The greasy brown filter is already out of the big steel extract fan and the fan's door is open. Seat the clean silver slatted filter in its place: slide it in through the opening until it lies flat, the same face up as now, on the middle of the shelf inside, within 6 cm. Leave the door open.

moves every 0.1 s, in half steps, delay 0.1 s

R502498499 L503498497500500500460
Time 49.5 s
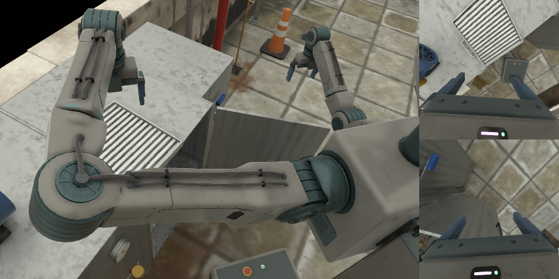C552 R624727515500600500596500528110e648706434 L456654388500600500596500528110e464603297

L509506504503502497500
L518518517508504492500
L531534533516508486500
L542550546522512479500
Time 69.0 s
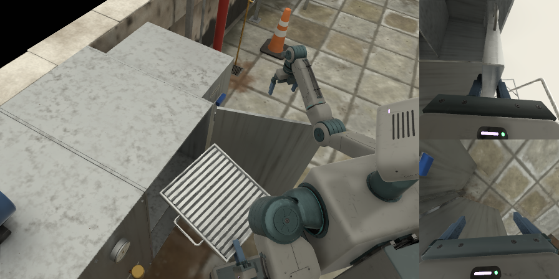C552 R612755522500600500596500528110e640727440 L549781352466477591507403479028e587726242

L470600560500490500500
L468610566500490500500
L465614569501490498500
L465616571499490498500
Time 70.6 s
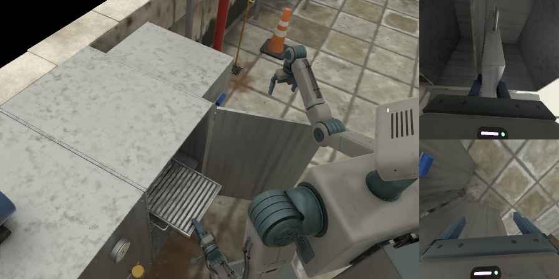C552 R612755522500600500596500528110e640728440 L514846398447497585501400497028e561773299

L411518563
L414516560505498503500
L420516553
L428514545505498503500
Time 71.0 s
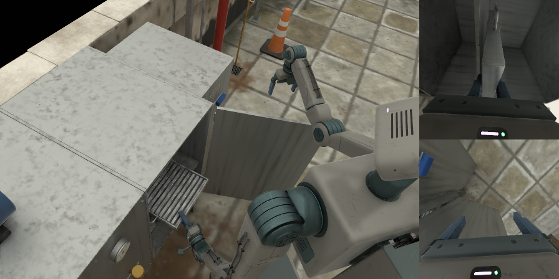C552 R612755522500600500596500528110e640728440 L499851409445498584500400498028e550776314

L441510534
L456506526
L474498514
L486494507506500502500
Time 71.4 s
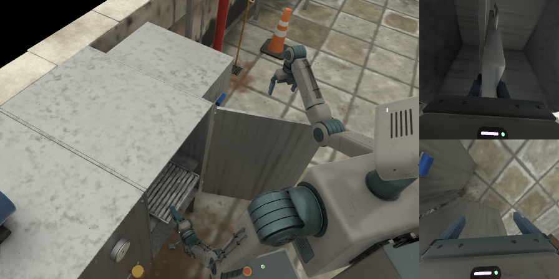C552 R612755522500600500596500528110e640728440 L490854415445498583501400499028e542776329

L496494499
hold
hold
L501496496498500499528
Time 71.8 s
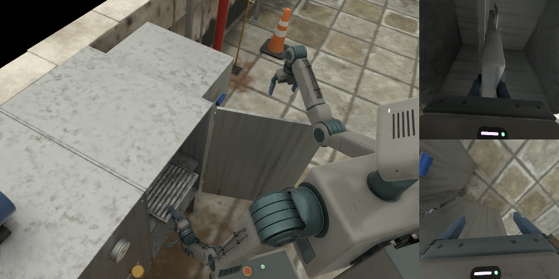C552 R612755521500600500596500528110e640728440 L489854416445499583501400499028e540775332

hold
L501496496
hold
hold
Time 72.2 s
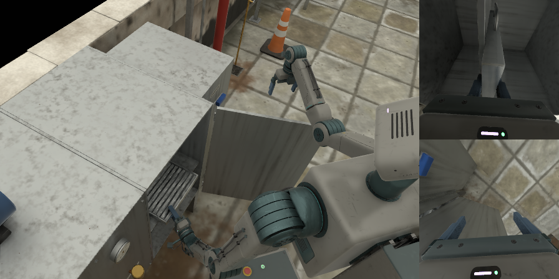C552 R612755522500600500596500528110e640728440 L489854416445500583500400500029e541775330

hold
hold
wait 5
L503496497
L510496486
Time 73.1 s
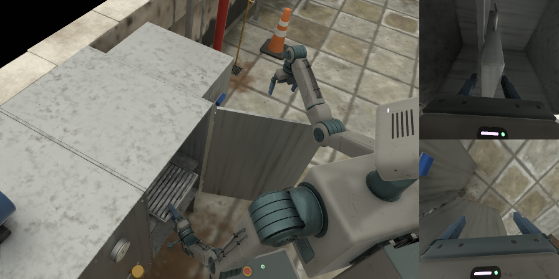C552 R612755522500600500596500528110e640728440 L489854415445500583500400500056e541775330

L520498470
L528498456
L534494451500500500500
L531482454
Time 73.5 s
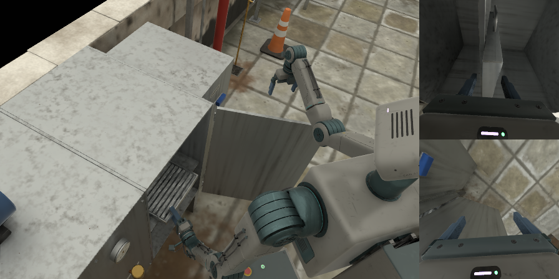C552 R612755522500600500596500528110e640728440 L491854412445500583500400500056e543776325

L524466465
L511450482
L500444500
L488456522
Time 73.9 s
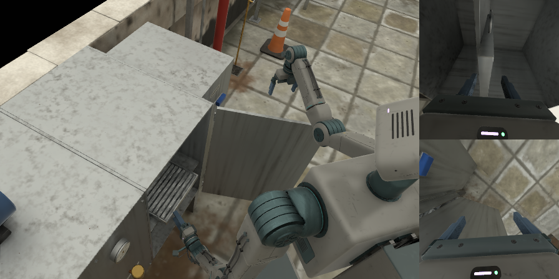C552 R612755522500600500596500528110e640728440 L495850406445500583500400500056e547776313

L477474539
L470488550
L464494557
L464496557
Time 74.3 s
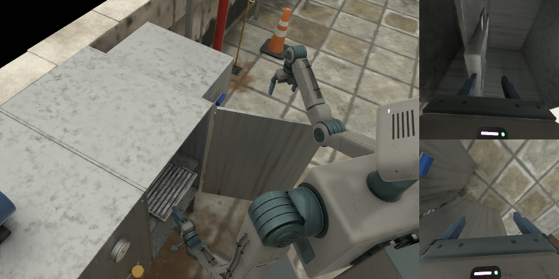C552 R612755521500600500596500528110e640728440 L492845410445500583500400500056e546775311

L467496555
L470496550
L474496543
L482498528
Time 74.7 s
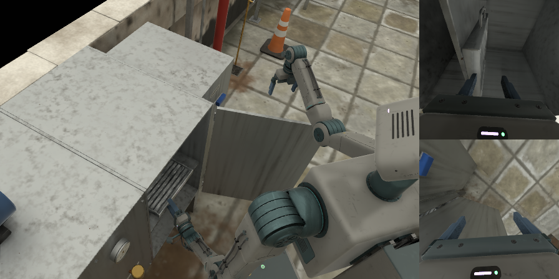C552 R612755522500600500596500528110e640728440 L487845419445500583500400500056e542776320

hold
hold
hold
hold
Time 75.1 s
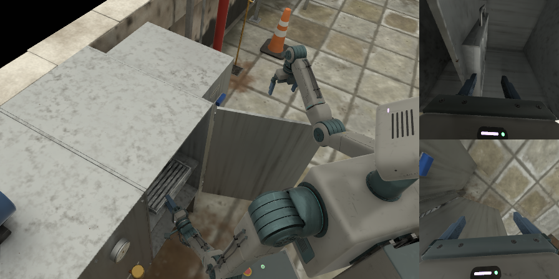C552 R612755522500600500596500528110e640728440 L485845423445500583500400500056e541775324

L516494488
L534492474
L558486451
L577476435
L585464429
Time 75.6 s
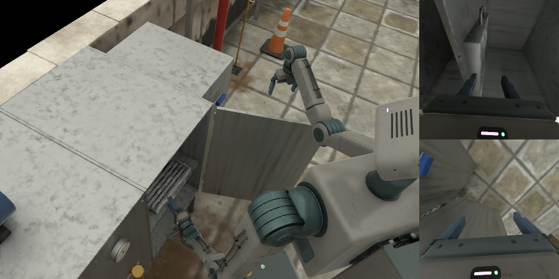C552 R612755522500600500596500528110e640728440 L489844420445500583500400500056e544776319

L582458431
L567460443
L551466457
L529476475
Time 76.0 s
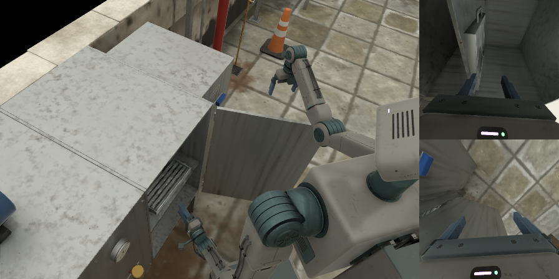C552 R612755521500600500596500528110e640728440 L502839409445500583500400500056e554774303

hold
hold
hold
hold
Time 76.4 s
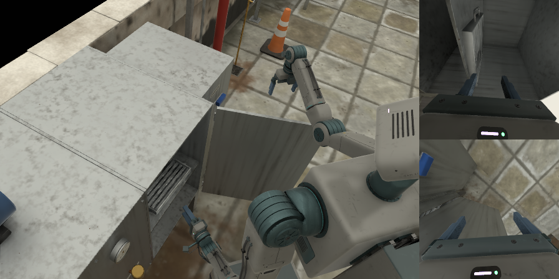C552 R612755522500600500596500528110e640728440 L505836406445500583500400500056e557773298

hold
hold
hold
L498500499
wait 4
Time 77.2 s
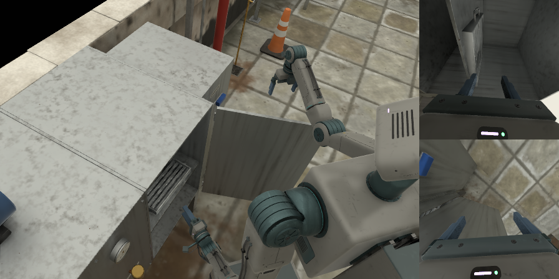C552 R612755522500600500596500528110e640728440 L505836406445500583500400500056e556773298

hold
hold
hold
hold
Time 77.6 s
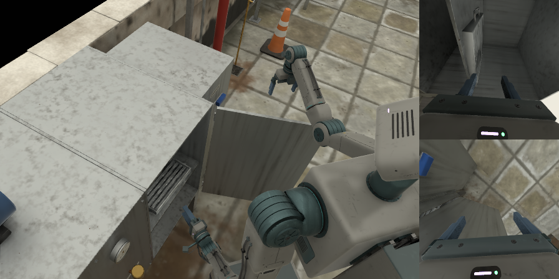C552 R612755522500600500596500528110e640728440 L505836406445500583500400500056e556773298

hold
hold
hold
hold
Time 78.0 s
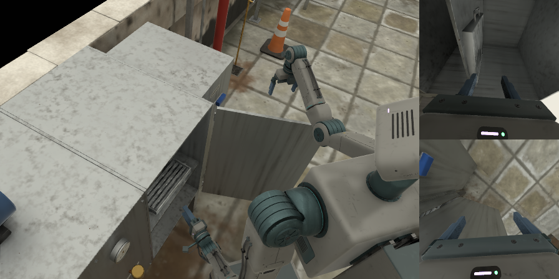C552 R612755522500600500596500528110e640728440 L505836406445500583500400500056e556773298

done
